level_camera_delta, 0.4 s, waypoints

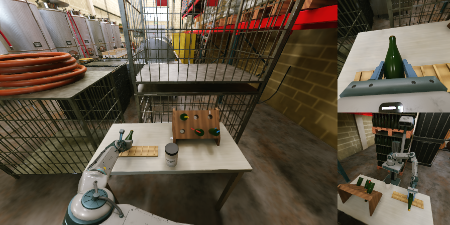R -297 635 590, -3 59 80, 100 4 1, 50. Base. Camera 1522, 0 55 84, 100 0 0

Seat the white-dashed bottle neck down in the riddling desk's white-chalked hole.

R651424509474512531485 B500500500
